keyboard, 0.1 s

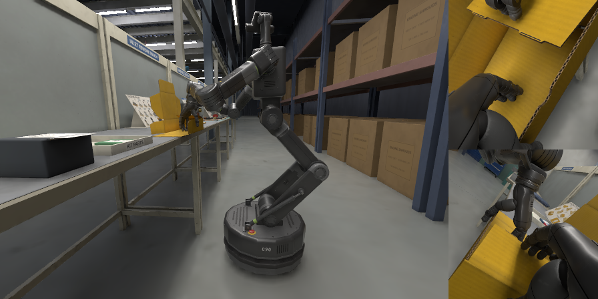R -221 26 1384, -6 89 -45, -13 -45 -88, 73, tips 15 3 125, 21 92 126, 4 90 125, -12 91 122, -28 92 108. L -190 84 1223, 28 94 -19, 79 -34 -52, 75, tips 17 -12 124, 21 -104 125, 4 -100 124, -13 -108 121, -28 -105 101. Base. Camera 938, 0 18 98, 100 2 0

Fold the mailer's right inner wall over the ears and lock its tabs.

R> f5 s1 i4
